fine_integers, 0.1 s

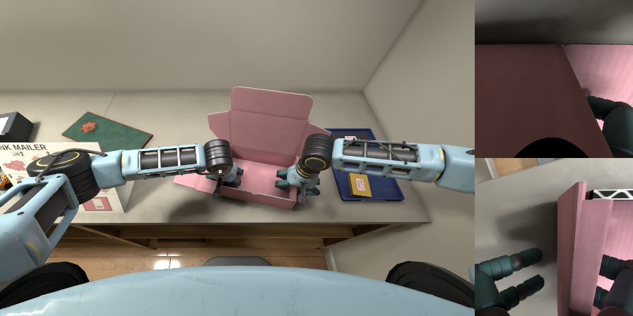R 370 -189 13, 0 0 -100, 22 97 0, 24, tips 19 -19 109, 19 21 110, -19 21 110, -19 -19 109. L 421 40 -1, 23 -3 -97, 22 97 3, 0, tips 19 8 107, 19 -5 106, -19 -5 106, -19 7 107. Base. Head 0 58. Camera 122 0 606, 53 0 -85, 0 -100 0
37028,-18886,1338,3520,31184,-10,2393,1856,-1928,10881,1857,2085,10960,-1857,2082,10961,-1857,-1916,10888,42142,3971,-81,3333,28891,10,0,1867,792,10703,1857,-472,10615,-1857,-527,10642,-1857,730,10708,0,0,0,-12,10111

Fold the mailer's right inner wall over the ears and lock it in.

36616,-22642,1278,3388,31208,-8,2139,1856,-1929,10871,1857,1785,10860,-1857,1961,10878,-1857,-1887,10852,41536,208,-230,3212,28824,-77,0,1898,-237,9974,1857,781,9451,-1857,816,9451,-1857,-804,9423,5,17,2,-8,10108
